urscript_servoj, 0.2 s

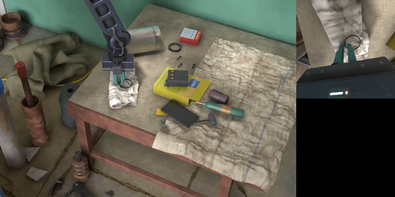R joints -11 79 -10 84 29 20 -67, 871 -34 28, 0 0 -100, 74 -67 0, 13. Camera 172 -1022 1246, 44 51 -74, 76 -65 0
servoj([-0.1855, 1.3823, -0.1684, 1.4609, 0.5116, 0.3440, -1.1632])
rq_move(225)

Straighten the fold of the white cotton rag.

servoj([-0.1819, 1.4034, -0.1643, 1.4426, 0.5098, 0.3385, -1.1616])
